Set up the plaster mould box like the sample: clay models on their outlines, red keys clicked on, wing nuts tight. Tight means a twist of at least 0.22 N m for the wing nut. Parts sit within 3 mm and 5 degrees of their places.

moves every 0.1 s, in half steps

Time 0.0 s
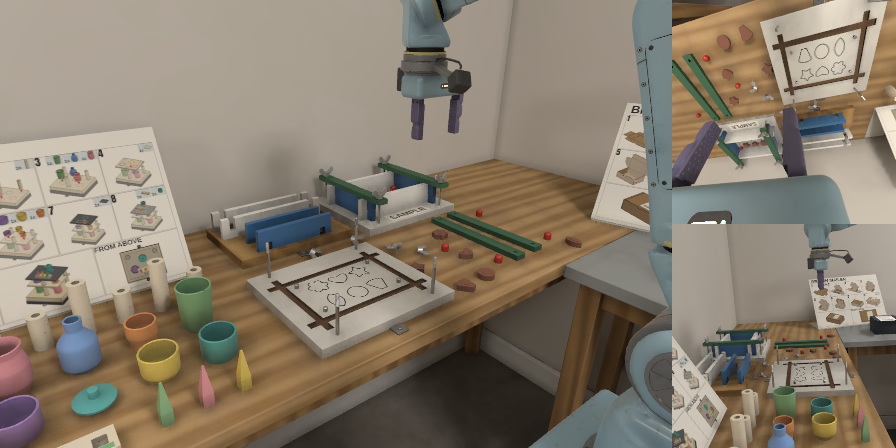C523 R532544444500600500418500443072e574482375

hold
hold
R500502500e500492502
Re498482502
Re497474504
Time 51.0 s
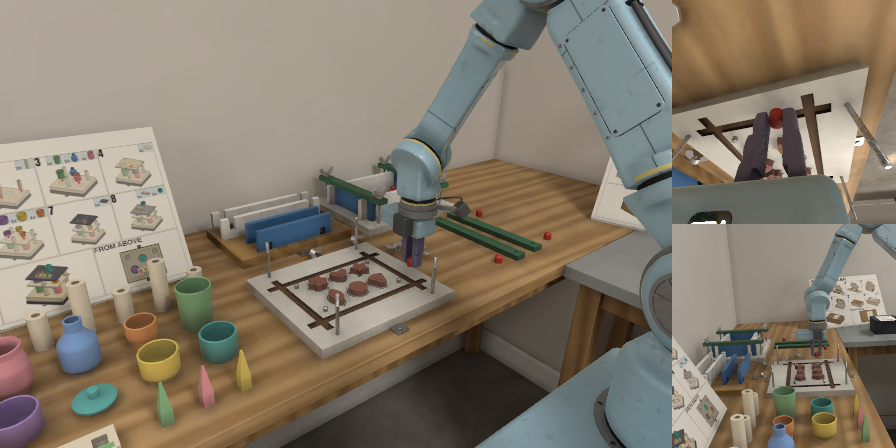C523 R533605449501600501555500417015e568487417

R460502442498490500500
R476510465500494500500
R489510484
hold
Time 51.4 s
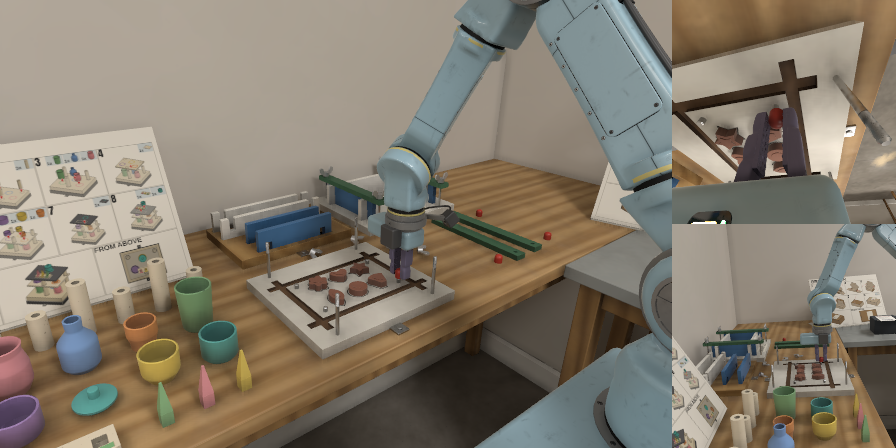C523 R528606442501600500559499419015e562486414

hold
hold
R498502502
R497506504
R499510504
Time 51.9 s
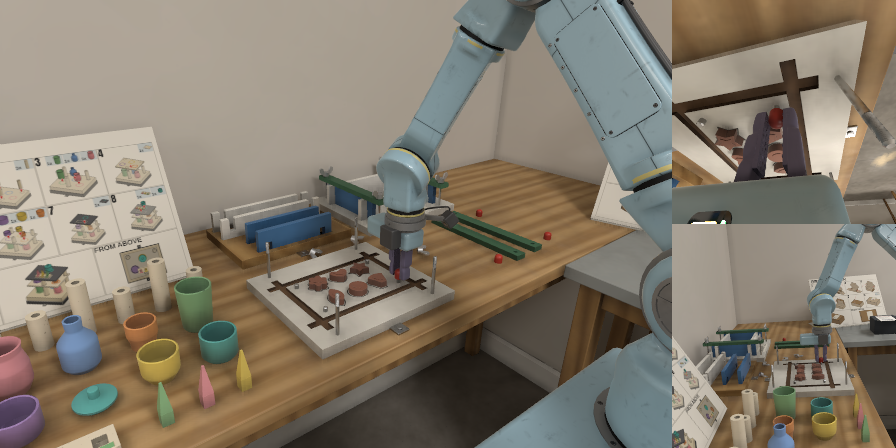C523 R528607443501600500559499419015e562487415

R500512502
R500512500
R500512500
R500510500
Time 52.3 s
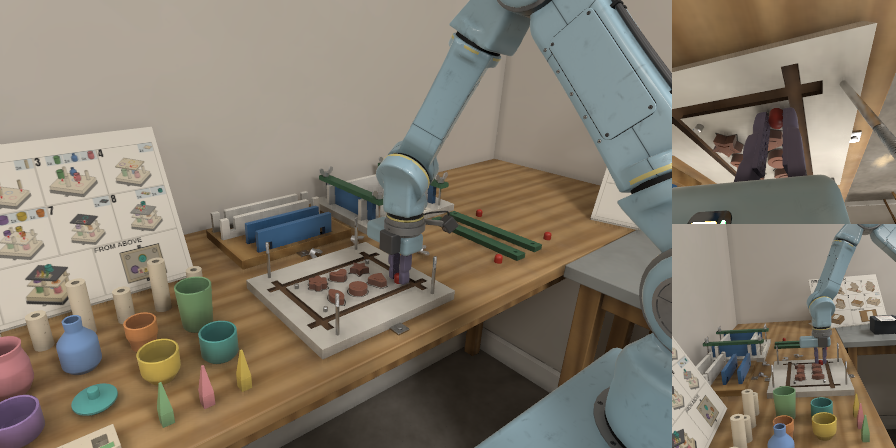C523 R528609443501600500559500419015e561488416

R500512500
hold
hold
R500506500
R500500500
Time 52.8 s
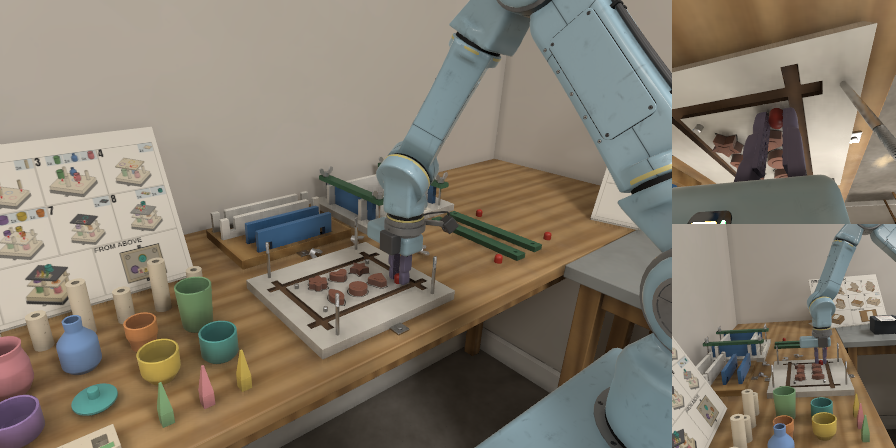C523 R528609443501600500559500419015e561488416

R500498500
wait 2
R500498500500500500510
R500498500500500500507
hold
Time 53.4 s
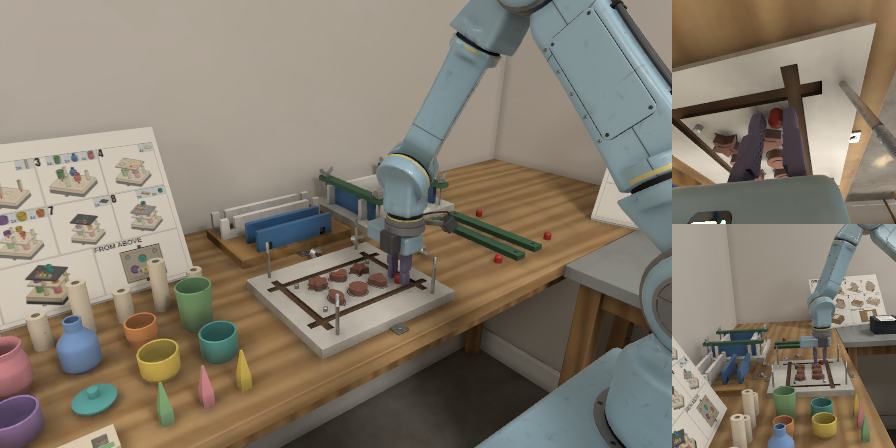C523 R528609443501600500559500419019e561488416

hold
R500492500
R500482500
R515474507500506500500
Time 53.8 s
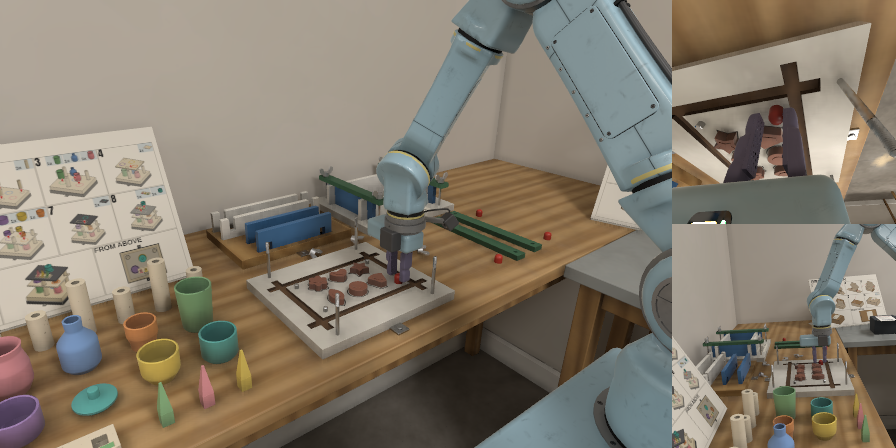C523 R528607443501600500559499419022e562487415

R539470519500516500500
R565476534500528500504
R585488544500538500500
R597498550500542500500
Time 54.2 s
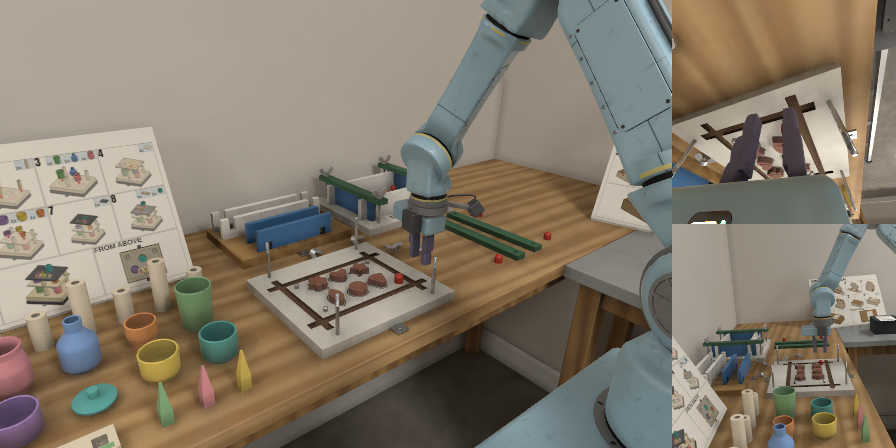C523 R541602449501600500542500409026e571484414

R598500553500542502500
R598500553500542500500
R600498553500544500500
R596498552502544500500
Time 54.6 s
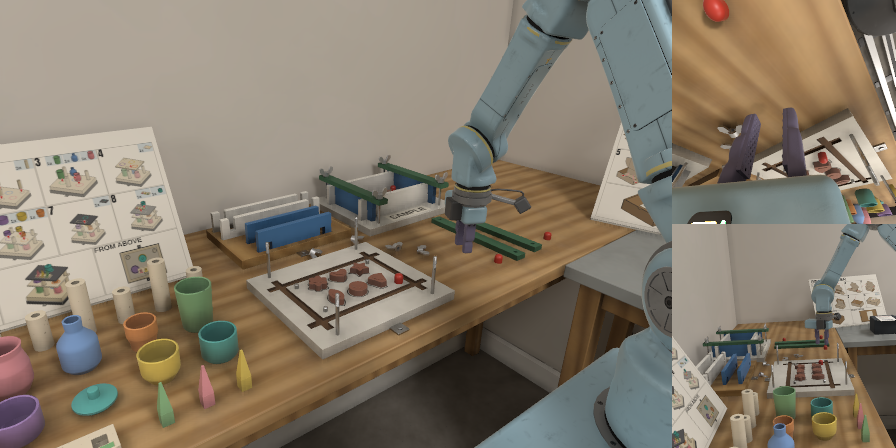C523 R560602459501600500514500401026e583484418

R595498550502542500500
R578506541500534500500
R552518526500522500500
R522518512500510498500
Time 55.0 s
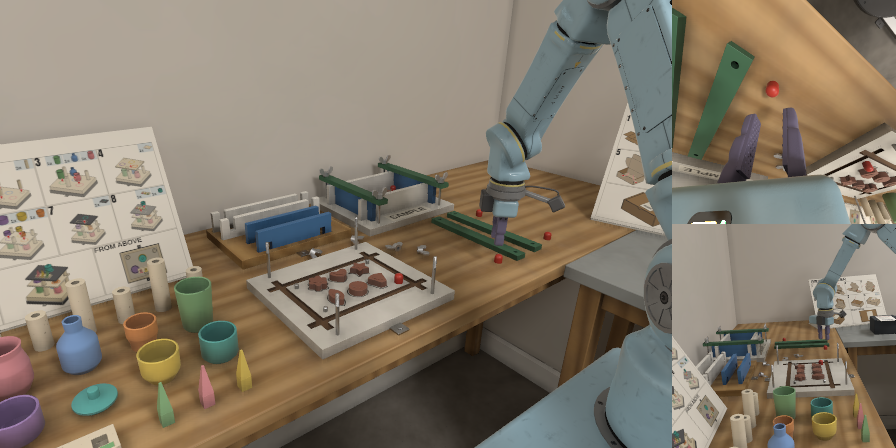C523 R579603469500600500485500401026e591487421

R507510505
hold
R500500500
hold
R500506498
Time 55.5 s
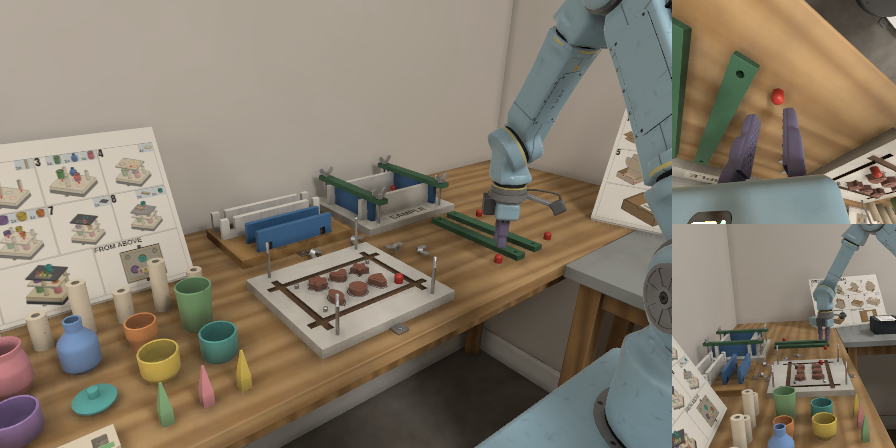C523 R580604470501600500483501401026e591488422

R501522496
R501532496
R500534498
R502528500
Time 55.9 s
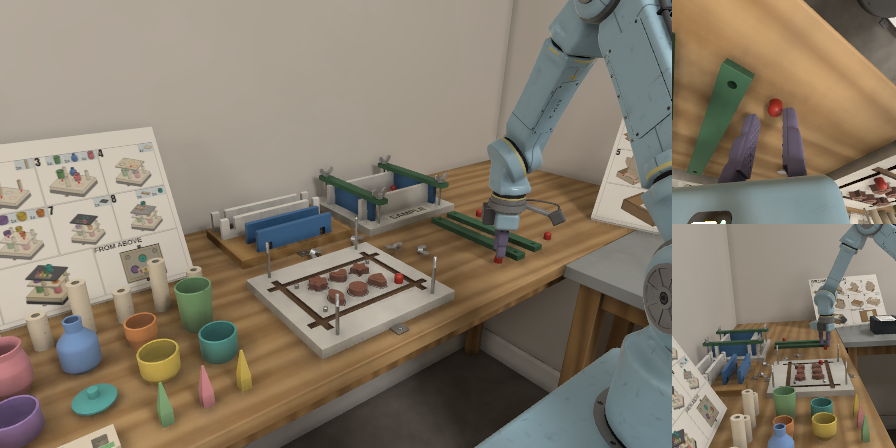C523 R580610469501600500484501401026e590491425

R502520502
R502510502
hold
hold
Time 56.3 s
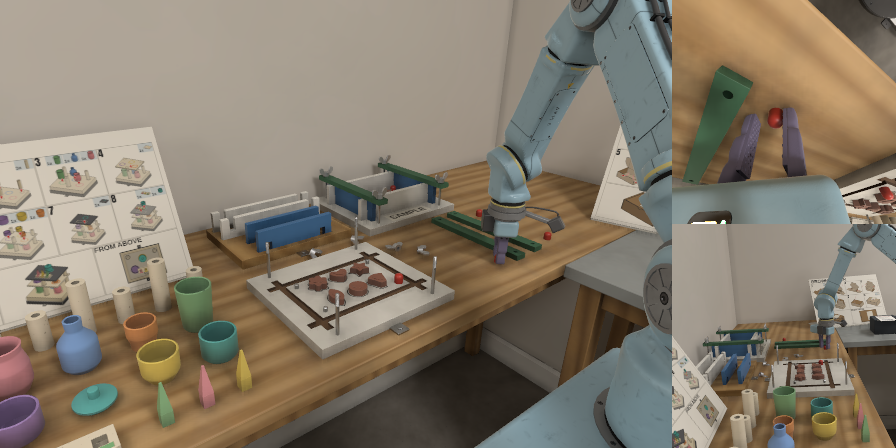C523 R581613469501600500484501401026e590493427

R500500500498500500474
hold
hold
hold
